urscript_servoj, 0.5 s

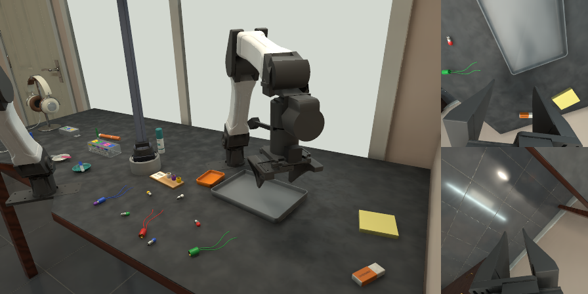R joints 0 28 71 84 87 1, 398 -290 116, -6 6 -100, 3 100 6, 31. L joints 1 23 78 77 90 0, 397 294 110, 2 0 -100, 1 100 0, 75. Camera 947 42 444, -90 21 -38, 25 97 -5
servoj([-0.0036, 0.4921, 1.2419, 1.4674, 1.5116, 0.0230]) # right
rq_move(151) # right
servoj([0.0161, 0.4084, 1.3700, 1.3445, 1.5707, 0.0084]) # left
rq_move(0) # left

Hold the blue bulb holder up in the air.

servoj([0.2828, 0.3422, 1.4406, 1.4061, 1.5345, -0.2449]) # right
